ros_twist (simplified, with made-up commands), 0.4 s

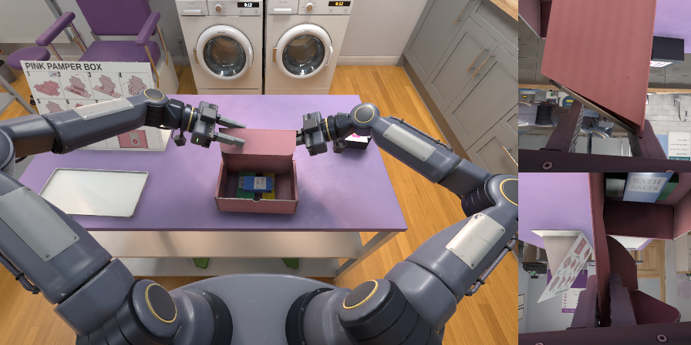R 512 -66 175, 6 90 -43, -100 2 -9, 9. L 498 50 220, 0 -91 -41, 100 -2 5, 41. Base. Head 0 55. Camera 44 0 693, 57 0 -82, 0 -100 0

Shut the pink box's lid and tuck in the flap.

right_twist: {linear: {x: -0.027, y: 0.003, z: -0.017}, angular: {x: -0.02, y: -0.66, z: 0.01}}
right_gripper: {position: 0.004}
left_twist: {linear: {x: -0.043, y: 0.001, z: -0.037}, angular: {x: -0.01, y: -0.40, z: 0.00}}
left_gripper: {position: 0.041}
cmd_vel: {linear: {x: 0.000, y: 0.000}, angular: {z: 0.000}}
head: {pan: 0.00, tilt: 0.00}
